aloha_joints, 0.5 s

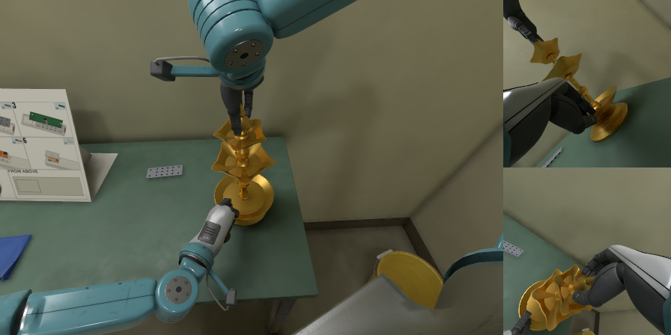R joints 142 31 -126 121 83 -79 118, 472 -186 294, 0 0 -100, 82 -57 0, 37, tips 15 20 124, 21 72 125, 4 72 126. L joints 67 13 -115 100 140 54 -71, 419 -133 62, 46 -49 -74, -51 54 -67, 0, tips 15 -36 123, 21 -49 125, 2 -51 124. Torso joints 299. Base. Head -28 49. Camera 140 -36 572, 58 -31 -75, -46 -89 0
[1.164, 0.219, -2.004, 1.752, 2.437, 0.947, -1.246, 0.00, 0.015, -0.036, 0.123, 0.021, -0.049, 0.125, 0.002, -0.051, 0.124, 2.472, 0.540, -2.199, 2.117, 1.452, -1.386, 2.054, 0.39, 0.015, 0.020, 0.124, 0.021, 0.072, 0.125, 0.004, 0.072, 0.126, 0.299, 0.000, 0.000, 0.000, -0.483, 0.851]

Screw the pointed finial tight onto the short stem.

[1.164, 0.220, -2.005, 1.753, 2.445, 0.947, -1.248, 0.00, 0.017, -0.061, 0.112, 0.019, -0.029, 0.115, 0.005, -0.039, 0.117, 2.428, 0.927, -2.172, 2.175, 1.414, -0.892, 0.905, 0.39, 0.015, 0.020, 0.124, 0.021, 0.072, 0.125, 0.004, 0.073, 0.126, 0.299, 0.000, 0.000, 0.000, -0.483, 0.851]
